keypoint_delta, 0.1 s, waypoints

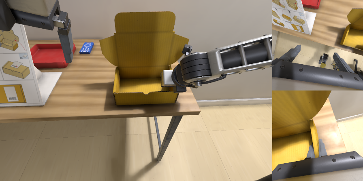R 136 357 370, -2 81 59, 100 -1 4, 9. L -191 123 218, -28 93 24, 96 27 10, 110. Base. Head -2 47. Camera 384, 0 73 68, 100 0 0

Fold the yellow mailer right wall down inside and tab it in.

R490481498504498504496498504 L499500500 B500500500 E501497
